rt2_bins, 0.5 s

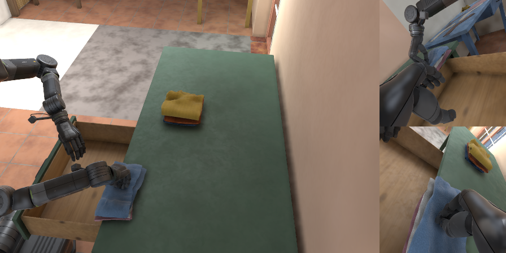R 614 -12 836, 0 -1 -100, 17 98 -1, 0, tips 13 49 121, 21 47 124, 3 49 125, -12 47 122, -28 49 110. L 389 107 845, 19 -32 -93, -68 64 -35, 60, tips 15 -9 125, 21 -84 126, 4 -84 126, -12 -84 122, -28 -86 109. Base. Camera 967 -752 1878, -7 73 -68, 99 12 2

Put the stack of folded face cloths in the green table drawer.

0 123 128 128 129 128 128 255 128 128 128 128 128 128 128 128 128 128 128 128 128 128 128 157 119 136 102 103 177 94 128 128 128 128 128 128 128 128 128 128 128 128 128 128 128 128 128 128
